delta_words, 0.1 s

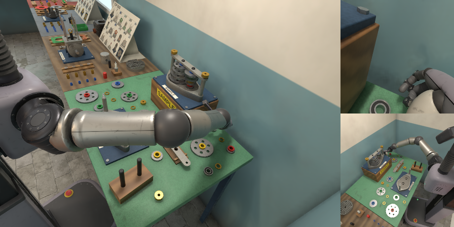R 271 595 610, -20 89 41, 92 2 40, 28, tips 13 11 91, 13 68 92, 5 37 63, -8 34 56. Base. Camera 636, 7 67 74, 99 -10 0

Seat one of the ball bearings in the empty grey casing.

R right 0 tipaway 0 open 1t500500500i500500500m500500500r500500501 B500500500
